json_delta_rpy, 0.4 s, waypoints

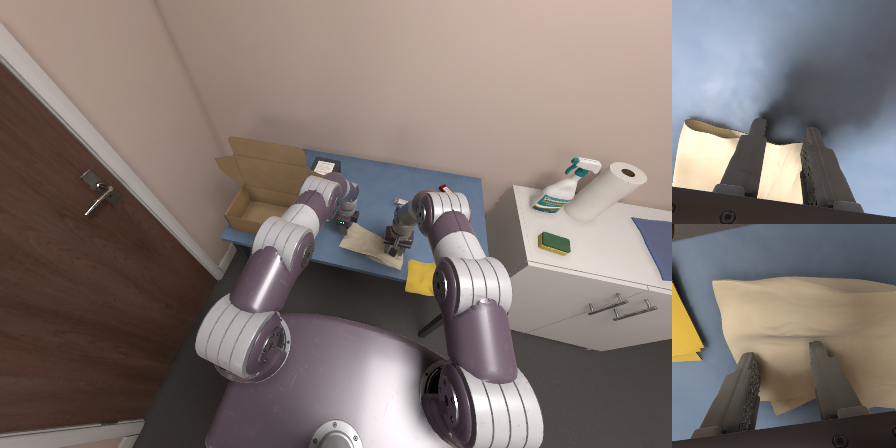R 522 -82 814, 0 -1 -100, 0 100 -1, 44. L 574 119 818, 1 0 -100, 100 -9 0, 32. Base. Camera 14 18 1678, 55 14 -82, 24 -97 0

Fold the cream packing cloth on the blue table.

{"right": {"position": {"x": -1.1, "y": -0.3, "z": -1.3}, "rotation": {"roll": 0.3, "pitch": 0.0, "yaw": 0.1}}, "left": {"position": {"x": -0.1, "y": -0.1, "z": -3.7}, "rotation": {"roll": 0.0, "pitch": -0.1, "yaw": 0.2}}, "base": {"forward": 0.2, "left": 0.0, "turn_left": 0.0}}
